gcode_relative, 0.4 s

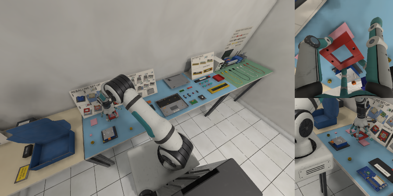R 586 287 80, 0 0 -100, -100 -5 0, 93, tips 0 -57 147, 98 -32 141, 31 43 147, -30 43 147, -90 -29 145. Base. Camera 15 159 916, 59 -25 -77, -39 -92 0

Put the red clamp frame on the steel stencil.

G91 G1 X-87.1 Y40.8 Z10.7 A0.0 B-0.3 C-0.5 S78.0
M100 (little) 0.5 -0.4 1.0
